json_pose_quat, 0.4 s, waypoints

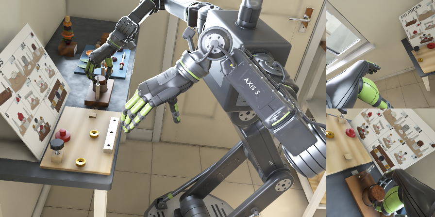R 438 -262 73, -1 0 -100, 98 20 -1, 36, tips 15 20 124, 24 72 125, 6 70 125, -10 41 62, -21 40 55. L 407 358 325, 0 0 -100, -100 0 0, 96, tips 15 12 123, 21 -106 124, 4 -106 125, -13 -107 122, -28 -104 102. Base. Camera 613 987 806, -28 -78 -56, -96 26 13
{"right": {"position": [0.438, -0.262, 0.073], "rotation": [0.002, -0.631, -0.775, 0.004], "gripper": 0.036, "thumb": [0.015, 0.020, 0.124], "index": [0.024, 0.072, 0.125], "middle": [0.006, 0.070, 0.125], "ring": [-0.010, 0.041, 0.062], "little": [-0.021, 0.040, 0.055]}, "left": {"position": [0.407, 0.358, 0.325], "rotation": [0.001, 0.707, -0.707, 0.002], "gripper": 0.096, "thumb": [0.015, 0.012, 0.123], "index": [0.021, -0.106, 0.124], "middle": [0.004, -0.106, 0.125], "ring": [-0.013, -0.107, 0.122], "little": [-0.028, -0.104, 0.102]}, "base": [0.000, 0.000, 0.000]}

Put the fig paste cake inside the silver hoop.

{"right": {"gripper": 0.034, "thumb": [0.015, 0.021, 0.124], "index": [0.024, 0.070, 0.125], "middle": [0.006, 0.070, 0.126]}, "left": {"rotation": [0.001, 0.707, -0.707, 0.003]}}
